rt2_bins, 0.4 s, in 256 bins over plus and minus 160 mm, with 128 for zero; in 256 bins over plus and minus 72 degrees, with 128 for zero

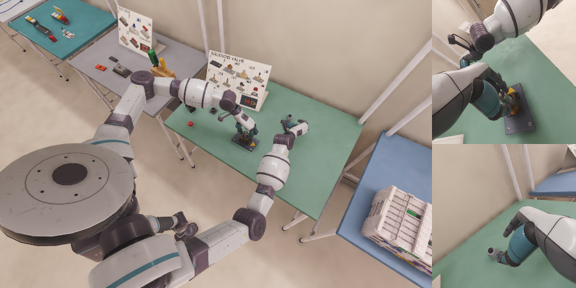R 977 144 930, 40 72 -57, 88 -48 0, 28, tips 21 25 153, 22 91 155, 9 54 93. L 685 229 935, 0 1 -100, -56 83 1, 31, tips 21 -33 153, 34 -84 154, 9 -84 154. Base. Camera 298 -295 1996, 17 46 -87, 87 -49 -9

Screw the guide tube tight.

0 128 128 128 128 128 128 196 128 128 128 128 128 128 128 128 128 128 127 128 128 128 178 190 128 128 128 128 128 128 128 128 128 128 128 128
